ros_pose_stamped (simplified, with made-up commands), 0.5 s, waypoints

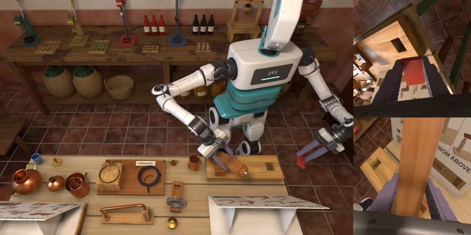R 446 -311 238, 32 53 -79, 41 -83 -39, 49. L 464 94 153, -3 -61 -79, 54 66 -53, 39. Base. Camera 882 -649 1113, -65 15 -75, 23 97 -1
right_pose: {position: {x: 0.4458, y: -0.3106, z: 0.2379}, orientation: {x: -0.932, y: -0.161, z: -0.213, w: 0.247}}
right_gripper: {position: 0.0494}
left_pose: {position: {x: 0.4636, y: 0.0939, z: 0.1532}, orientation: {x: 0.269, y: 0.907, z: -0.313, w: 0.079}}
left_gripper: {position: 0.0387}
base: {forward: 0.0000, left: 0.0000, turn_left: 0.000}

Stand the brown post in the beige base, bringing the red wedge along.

right_pose: {position: {x: 0.4490, y: -0.1433, z: 0.2520}, orientation: {x: -0.797, y: -0.359, z: -0.345, w: 0.342}}
right_gripper: {position: 0.0395}
left_pose: {position: {x: 0.4637, y: 0.0942, z: 0.1531}, orientation: {x: 0.269, y: 0.907, z: -0.314, w: 0.079}}
left_gripper: {position: 0.0291}
base: {forward: -0.0002, left: 0.0000, turn_left: 0.000}
